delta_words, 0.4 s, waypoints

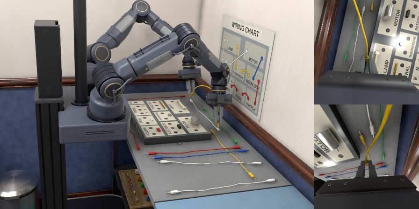R 312 663 1508, 2 93 -37, 100 0 5, 10. L 212 633 1781, 14 94 -32, -92 0 -40, 11. Base. Camera 750, 2 37 93, 100 -6 0

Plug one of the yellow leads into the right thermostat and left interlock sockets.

R left 29 up 16 away 10 tipaway 15 ccw 3 tipleft 1 close 10 L left 19 up 11 near 26 tipnear 5 ccw 5 tipright 2 close 11 B500500500
